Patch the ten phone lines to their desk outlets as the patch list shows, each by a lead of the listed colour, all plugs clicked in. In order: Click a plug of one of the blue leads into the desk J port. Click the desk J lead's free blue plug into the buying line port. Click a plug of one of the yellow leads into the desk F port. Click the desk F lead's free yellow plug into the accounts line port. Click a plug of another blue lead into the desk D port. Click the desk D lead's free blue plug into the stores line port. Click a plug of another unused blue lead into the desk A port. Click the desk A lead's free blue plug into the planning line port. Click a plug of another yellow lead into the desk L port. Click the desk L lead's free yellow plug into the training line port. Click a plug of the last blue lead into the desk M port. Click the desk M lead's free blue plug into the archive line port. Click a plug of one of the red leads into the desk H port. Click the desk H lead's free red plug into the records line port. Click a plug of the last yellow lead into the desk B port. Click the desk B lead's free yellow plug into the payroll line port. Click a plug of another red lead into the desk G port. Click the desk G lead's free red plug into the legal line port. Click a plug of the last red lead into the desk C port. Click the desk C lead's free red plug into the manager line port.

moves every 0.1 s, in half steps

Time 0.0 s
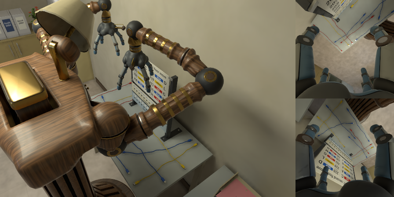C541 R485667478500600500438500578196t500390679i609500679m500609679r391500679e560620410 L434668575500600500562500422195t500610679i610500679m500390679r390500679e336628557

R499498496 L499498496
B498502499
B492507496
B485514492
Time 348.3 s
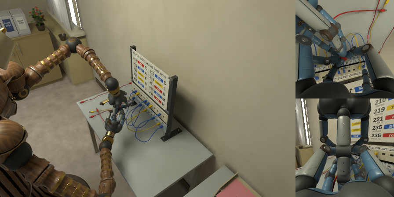C541 R451759511525469592574567502019t500481679i519500679m500519679r480500679e447757346 L453758519509595530403501526009t500514662i615500677m500485662r382500677e374661567

Rt500500499i495500500m500495500r505500500
Ri500500499m500494500r505500500
Rt500506497i493500496m500493496r506500496
Rt500508498i491500495m500493495r508500495
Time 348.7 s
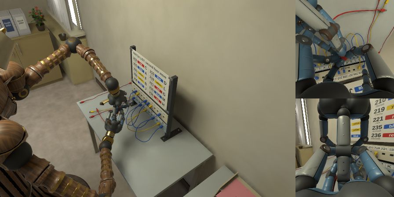C541 R451759511525469592574567502012t500483678i516500679m500514680r484500679e447757346 L453757519509595530403501526009t500514662i615500677m499485662r382500677e374661567

Rt500507498
Rr503499498
Rt500504498i494500497m500495497r505499497 L497500497499500501500
Rt500504498i494500497m500494497r506499497 L497498497487500504500
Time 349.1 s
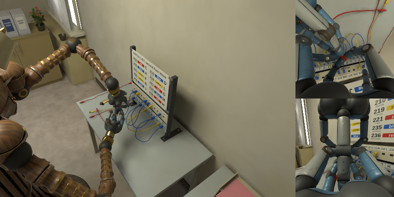C541 R451759511525469592574567503004t500488677i511500677m500511677r487501677e447756346 L453758519508595529403500526009t500514662i615500677m499485662r382500677e374662567

Rt500504497i493500496m500493496r507499496 L497498497473500507500
Rt500505497i492500495m500492495r508500495 L499498499460500508500e467542533
Rt500506497i491500495m500491495r510500495 L497500500456500510500t500493495m501511492
Ri489500494m500490494r511500494 L497498500460500508500t500498499m501504498
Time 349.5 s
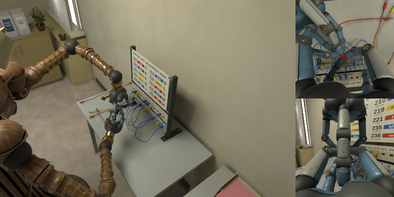C541 R451759511525469592574567503003t500488677i511500677m500511676r487500677e447756346 L452758518502600508403500526009t500514662i615500677m499485662r382500677e367669574

Rt500507496i488500493m500489493r512500493 L499498499469500506500t500501500m501500500
Rt500508495i487500492m500488492r513500492 L500498497482500504500t500501500m501499500
Rt500509495i486500491m500486491r514500491 L499496499t500502499m501498499
Ri485500491r515500491 L499482499t500502499m500498499
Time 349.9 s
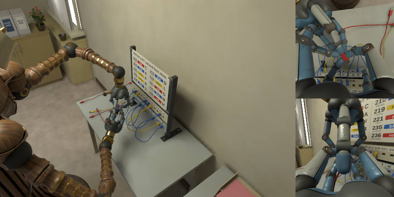C541 R451759512525469592574567502003t500489677i511500677m500511677r487500677e447756346 L452757518497599488403500526014t500516663i615500677m499483663r382500677e364676577

Rt500507496i488500493m500489493r512500493 L499464501500500500500t500504499i502500499m500496499r498500499
L494436506t500503500i509500496m500497500r492500496e494468497
L484420516500496500500i519500490m501498501r484500491e483454500
L448450535503486500500i518500490r484500490e448466518
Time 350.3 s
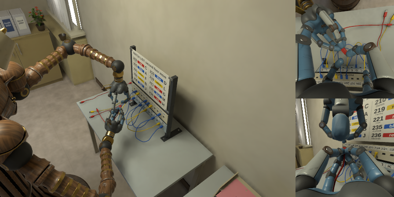C541 R451759512525469592574567502003t500489677i511500677m500511677r487500677e447757346 L451745520498599488403501525020t500520662i625500672m499480662r374500673e361669577

R499498499500502497500 L409496557506476500500i516500490r487500491e411484535
R506500503497508497500 L391526569507472501500i513500491r489500492e394494538
R517502506493514499500 L388534569507472501500t500500501i509500493r490500492e391498533
R535508510486524500500 L393536565507472501500e393500525
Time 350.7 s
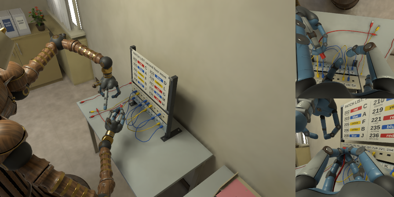C541 R453759512529471591575566497003t500489677i511500677m500511677r487500677e446759346 L430748534500600493400500505021t500520663i643500660m500480663r358500661e337666586

R549512513480536497500 L398534559507474501500i503500497r496500497e401500517
R562516517475546497500t500508496i486500492m500486492r514500492e497514551 L407532554507476501500e407502511
R574522520470554499500t500510494i484500490m500484490r517500490e506508574 L415528551506478503500e418502506
R576538520470554499500t500511493i482500488m500482488r519500488e501512586 L435520540506482503500
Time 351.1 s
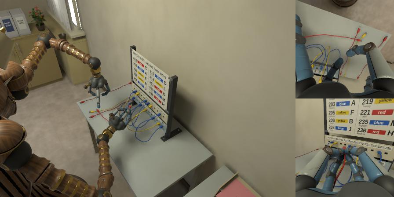C541 R466763515553484583571562467003t500489677i511500677m500511677r487500677e445762356 L411755546501600498401500488021t500520663i645500658m500480663r355500659e315665589

R574556520472548497500e492520588 L458512523504488501500
R565572514479538499500t500511493e483524576 L479506510
R554582508486530500500e477524562
R547576507489522500500e480518551
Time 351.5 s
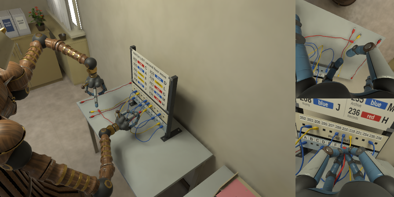C541 R484779519578497563555552434002t500489677i511500677m500511677r487500677e442766372 L403758552500600500402500481021t500520663i646500657m500480663r355500659e309665589

R537564508492514500500e483512542
R531548511494508500500e490506535
R528534514e496500533
R525526514t500510494i484500490m500484490r516500490e500498528
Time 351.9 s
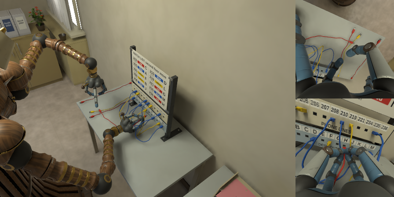C541 R491791522582500557550548428002t500489677i511500677m500511677r487500677e440768380 L403758552500600500402500481021t500520663i646500657m500480663r355500659e309665589

R523518511r517500490e500498525
R513510507t500507496i488500493m500488493r512500493e500498517
R504502501500500500500e501498510
hold
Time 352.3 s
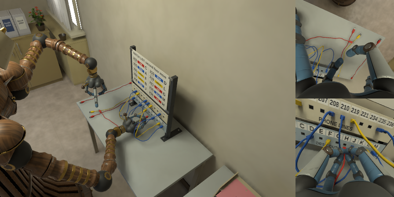C541 R495794524582500557550548428003t500489677i511500677m500511677r487500677e440768382 L404758552500600500402500481021t500520663i646500657m500480663r355500659e309665589

hold
hold
hold
hold
